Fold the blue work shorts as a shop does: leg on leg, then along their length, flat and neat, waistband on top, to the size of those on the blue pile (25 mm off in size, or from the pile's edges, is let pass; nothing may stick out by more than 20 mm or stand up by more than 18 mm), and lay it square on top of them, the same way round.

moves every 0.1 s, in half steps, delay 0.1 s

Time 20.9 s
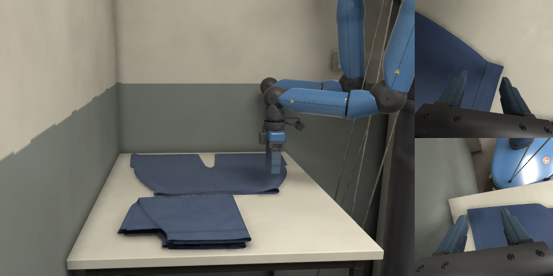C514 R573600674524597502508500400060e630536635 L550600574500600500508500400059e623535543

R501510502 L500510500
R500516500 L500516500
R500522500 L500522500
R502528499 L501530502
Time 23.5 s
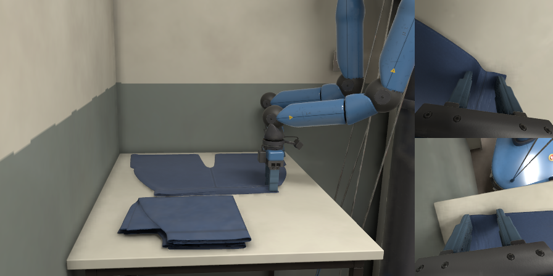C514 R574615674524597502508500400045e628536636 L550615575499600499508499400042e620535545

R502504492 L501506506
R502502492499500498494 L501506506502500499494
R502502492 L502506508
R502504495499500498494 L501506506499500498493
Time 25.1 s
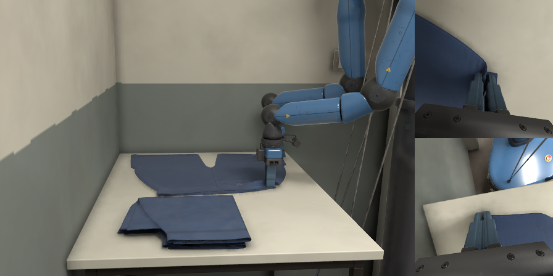C514 R574614669524597502507500400004e630536636 L549615581499600500508500400010e618534547

hold
hold
R501502497 L503508501
hold
hold
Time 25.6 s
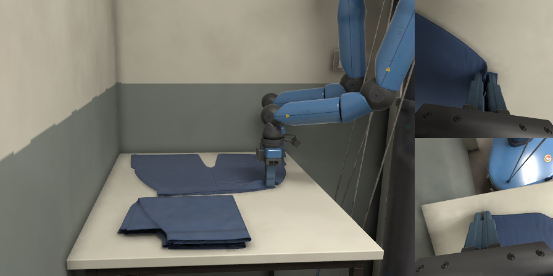C514 R574614668524597502508500400004e631536636 L549615581499600500508500400010e618534547

hold
R500496500 L503500501499500498500
R500488500 L503494501
R497478499 L500490500
R495472498 L500484500
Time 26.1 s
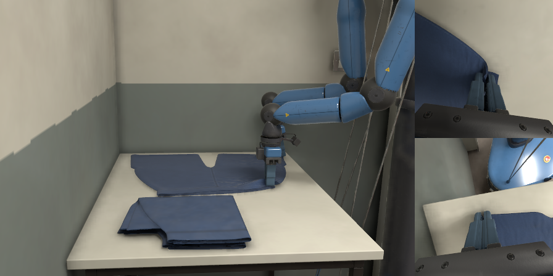C514 R574613668524597502508500400004e631536636 L549614581500600500508500400008e618534547

R493466499 L499476498
R488460499 L497472499
R483454498 L493470499
R478450498 L491466500
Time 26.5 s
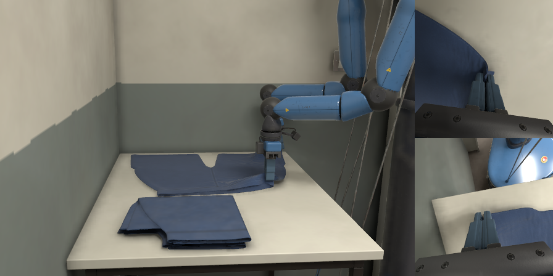C514 R572605668524597502508500400004e631536636 L549609581500600500508500400006e619534547

R472448499500500504500 L487464500
R468446499500500509500 L483462498
R464446497499500512500 L480462497
R459446495498500513500 L478464498
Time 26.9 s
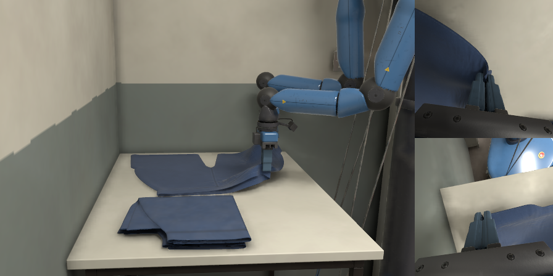C514 R566593667520598502508501400004e629536637 L545601581500600500508500400006e618534547

R454448495498500513500 L477464499
R451450497499500514500 L472466499
R446452497498500517500 L470468498
R444454496498500517500 L469468496
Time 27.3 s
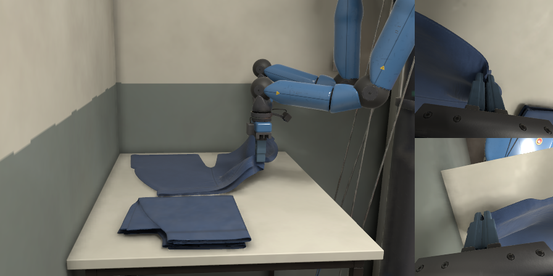C514 R555581666509600501508500400004e625537639 L540593581500600500508500400006e613533548

R440456494499500519500 L466470496
R438460495499500519500 L464472497
R434462495499500514500 L461474496
R434466495499500510500 L460476497
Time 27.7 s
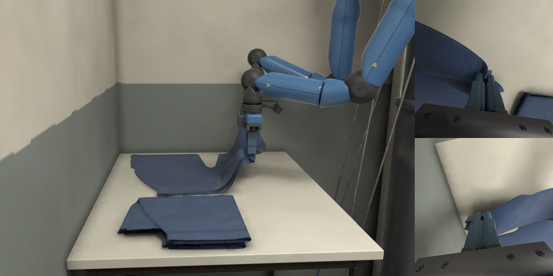C514 R540571665495600500508500400004e615537643 L531586580500600500508500400006e605529550

R431470494499500507500 L458480498
R428472493498500505500 L455482497
R426474494500500504500 L454482495
R426478494500500504500 L454484495
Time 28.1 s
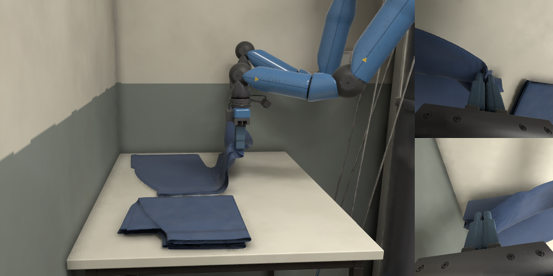C514 R526565664491600499508500400004e605536645 L522582579500600500508500400006e598526552

R429482495 L457488496
R434486495500500504500 L460490497
R441490496 L461492496
R447492494500500504500 L467494497
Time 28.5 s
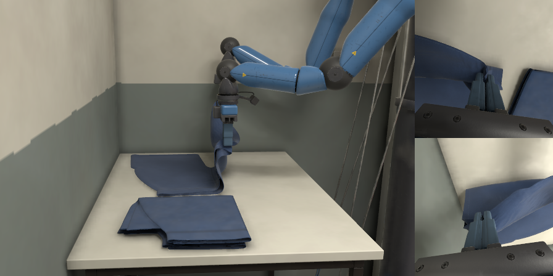C514 R509562663488599500508500400004e589532648 L512580578501600500508500400006e587519554

R454494495 L472496499
R464496497499500503500 L477496499
R472496499 L483498498
R481498499 L487498498
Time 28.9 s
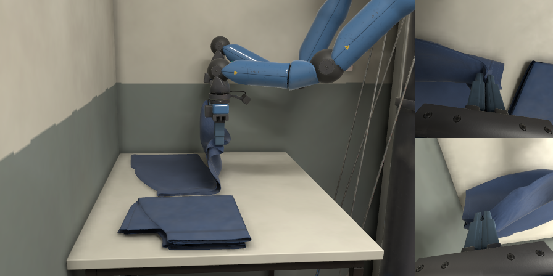C514 R500561662487599499508500400004e582530649 L506579578500600500508500400006e582515554

R490498499
hold
L502500499
hold
hold
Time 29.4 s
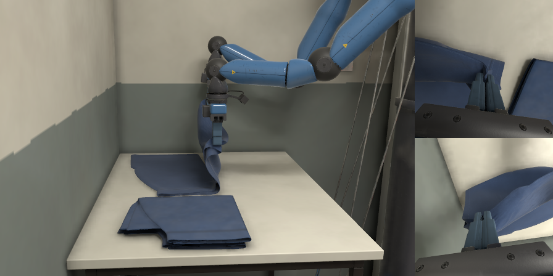C514 R499561662487599499508500400004e581529649 L505579578500600500508500400006e581514555

hold
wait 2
R490502499499500503500 L497502499501500502500
R477506499 L496504500
R462510498500500504500 L493508499499500503500
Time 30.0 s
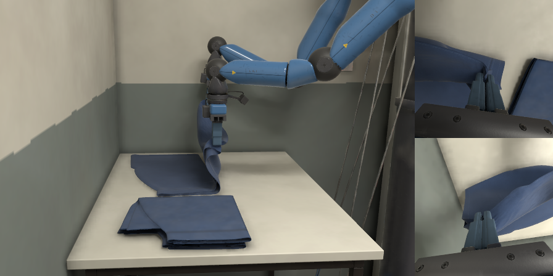C514 R496562662486599499508500400004e579529649 L505580578500600500508500400006e581514554

R452516496499500507500 L490512499499500503500
R445522495499500507500 L490514499500500504500
R443526495499502507500 L488514499500500504500
R443532495499502507500 L488516499500500504500
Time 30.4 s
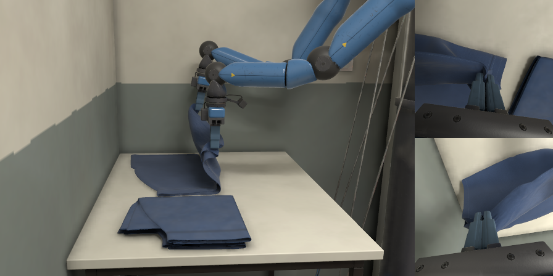C514 R485567661481598498508500400004e573525649 L502583578497600500508500400006e580513555

R446536497500500509500 L487516498500500504500
R453536498500500509500 L487514498500500504500
R461536496499500507500 L490510499
R471528497499500507500 L493508499499500503500
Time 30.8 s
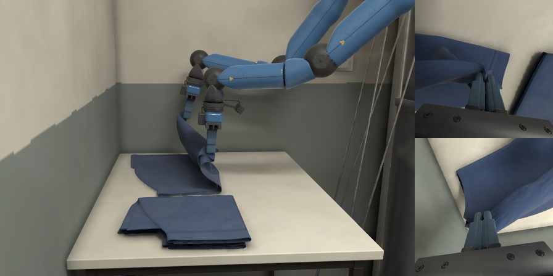C514 R475574660477597498508500400004e568523649 L500586577494600500508500400006e579511555

R481518499 L496506500
R493508499
hold
hold
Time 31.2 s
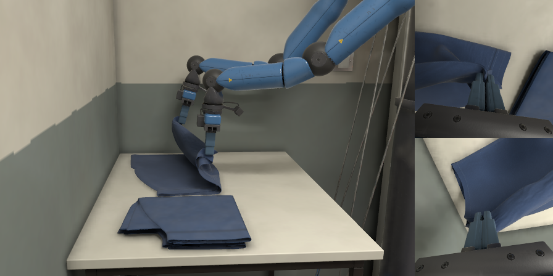C514 R471578660474597498508500400004e565521650 L499587577493600500508500400006e577510555

L502500499
R500500500
hold
B501500500
B506499500
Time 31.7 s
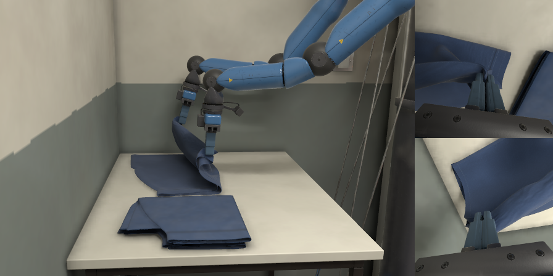C514 R471578660475597498508500400004e565521650 L499587577493600500508500400006e578510555

B514498500
B520497500
B524497500
B526497500
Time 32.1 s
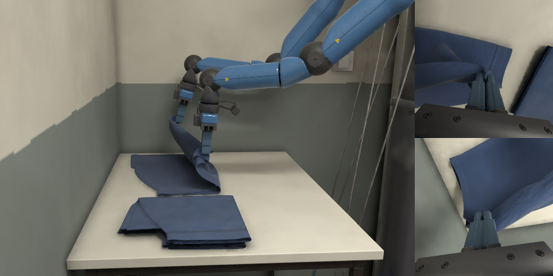C514 R467577659474597498508500400004e560521649 L495587577493600500508500400006e572510555

B525497500
B520497500
B514498500
B507499500
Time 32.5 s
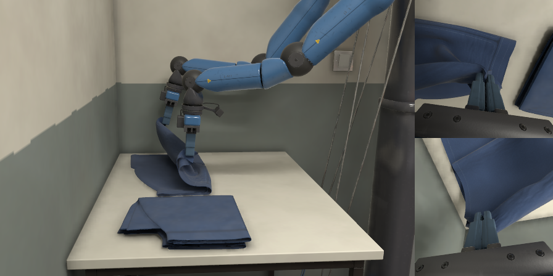C514 R454579658475597498508500400004e548521648 L481588576494600500508500400006e560510554

hold
hold
hold
hold
